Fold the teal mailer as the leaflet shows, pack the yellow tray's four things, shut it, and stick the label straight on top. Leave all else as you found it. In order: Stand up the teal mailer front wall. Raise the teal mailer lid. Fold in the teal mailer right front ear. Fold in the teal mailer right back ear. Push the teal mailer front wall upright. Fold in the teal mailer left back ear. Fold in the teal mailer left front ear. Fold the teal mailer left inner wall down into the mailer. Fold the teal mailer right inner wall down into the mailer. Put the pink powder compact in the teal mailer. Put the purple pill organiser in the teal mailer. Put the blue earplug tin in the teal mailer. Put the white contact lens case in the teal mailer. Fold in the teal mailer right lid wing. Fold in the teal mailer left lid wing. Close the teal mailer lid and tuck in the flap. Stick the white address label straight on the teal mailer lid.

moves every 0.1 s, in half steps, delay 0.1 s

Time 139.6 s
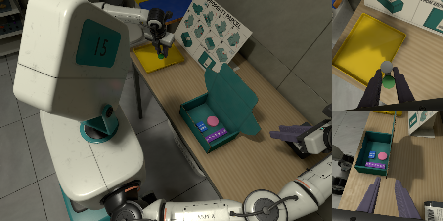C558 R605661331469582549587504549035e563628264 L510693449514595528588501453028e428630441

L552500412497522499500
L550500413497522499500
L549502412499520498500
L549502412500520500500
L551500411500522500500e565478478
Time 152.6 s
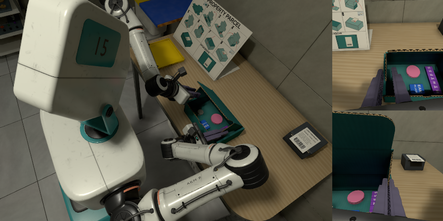C558 R573694347588526540539509408002e556623288 L542683389565566538556492418020e459610425

L475452546495526525500
L489442534495526525500
L505430518495524525500
L519422507495524525500
L528426488495524525500
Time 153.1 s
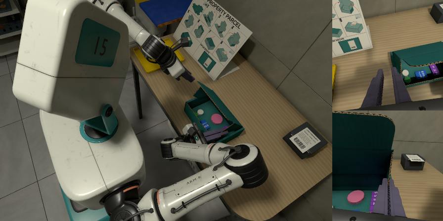C558 R573694347588526540539509408002e556623288 L538667398554582520537498407020e443610431

L534438468497522521500e548468463
L539470440499514513500e559468455
L544498418e566474451
L545514409e568478447
L541514414e561482447
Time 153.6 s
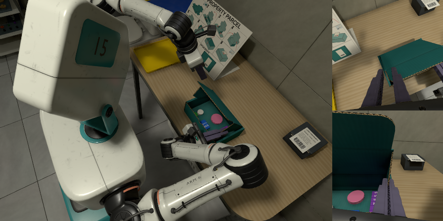C558 R573694347588526540539509408002e556623288 L547657386545589511524500403020e456603422

L525508447
hold
hold
L499500503499500498500
hold
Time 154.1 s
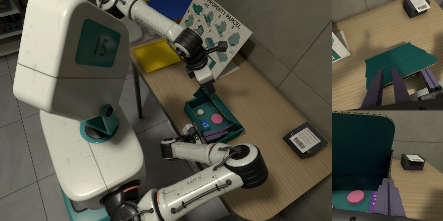C558 R573694347588526540539509408002e556623288 L553658374545588512525500403020e465601414

L500500500500500500480
hold
hold
hold
L501504497
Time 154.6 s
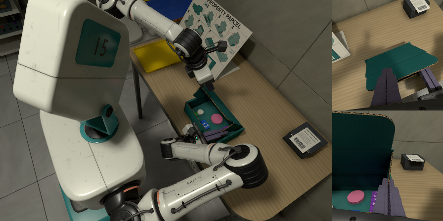C558 R573694347588526540539509408002e556623288 L553658374545588512525500403000e465601414

L499514477
L494530458
L484546462499500503500
L477562477
L483574490498500504500
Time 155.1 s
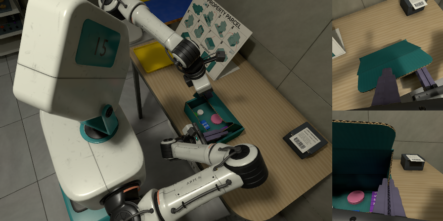C558 R573695347588525540539509408002e556623289 L551664368545589512525500403000e467601412

L495574496499500506500
L500548500
L500520500
R500500500
hold
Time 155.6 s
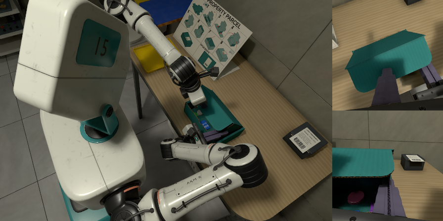C558 R573695347588525540539510408002e556623289 L549677366543589512525501403000e470604413

R500500500498500501514
R500500500498500501513
hold
L498504501498500501500
R496500498
R474498486494506502500 L501502502
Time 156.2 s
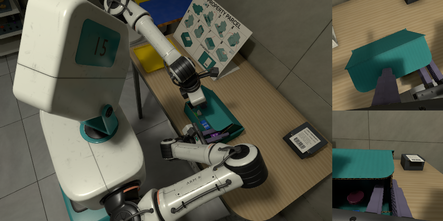C558 R573695347588526540539509408016e556623289 L549677366543590511525500403000e470604413

R451496473488512503500
R440496468485514503500e481504544
R451496463487516502500e470490549
R495494446492516506500e491474497
R541492436496514512500e518462426
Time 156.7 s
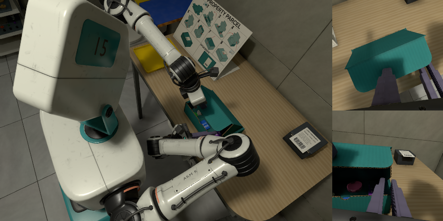C558 R562693339591531528530501405015e552623297 L549678366543590511525500403000e470605413

R567488460495502521500e524456371
R569482495493490526500e518458344
R566476516495482528500
R562474524495478528500
R558474526495478528500e489502387
